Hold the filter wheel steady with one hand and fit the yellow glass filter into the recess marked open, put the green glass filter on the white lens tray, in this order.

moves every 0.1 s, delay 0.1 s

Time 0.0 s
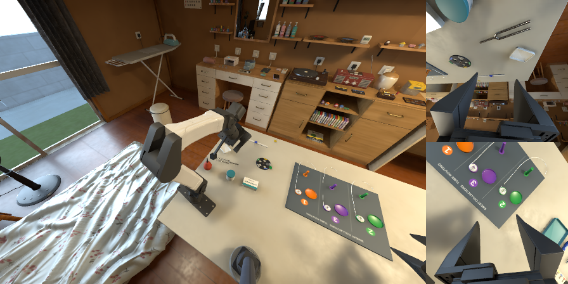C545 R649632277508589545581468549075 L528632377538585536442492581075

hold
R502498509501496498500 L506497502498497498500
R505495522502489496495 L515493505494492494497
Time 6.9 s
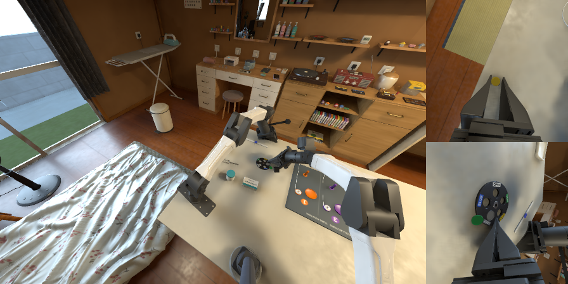C545 R578658377458569559445429544000 L605658415549586487464506407022

hold
L498517498499500503497
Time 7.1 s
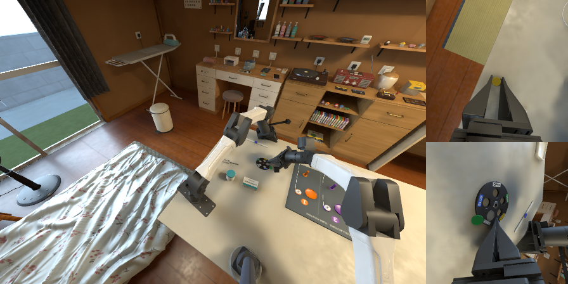C545 R578658377458569559445429544000 L605658415549586487464506407019

hold
L498517499499500503497
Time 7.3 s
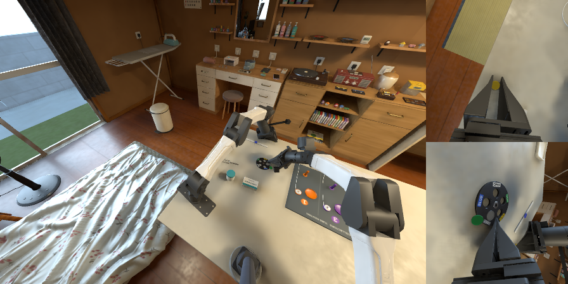C545 R578658377458569559445429544000 L605658414549586487464506407016

hold
L499517498499500503497
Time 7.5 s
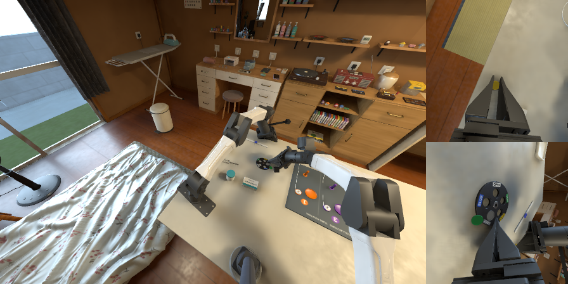C545 R578658377458569559445429544000 L605658415549586487464506407013

hold
L498516499499500503497
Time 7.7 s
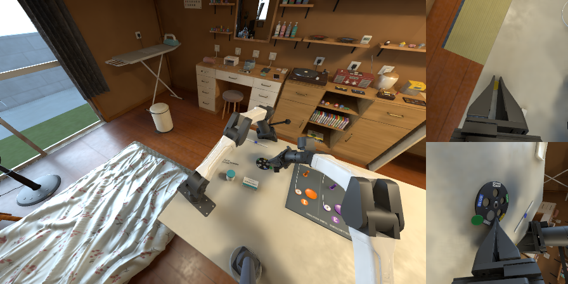C545 R578658377458569559445429544000 L605658414548586486464506407010

hold
L498516499500500503497
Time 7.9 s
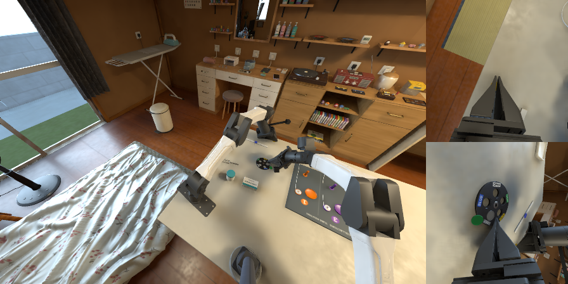C545 R578658377458569559445429544000 L605658414549586486464505407004

hold
hold
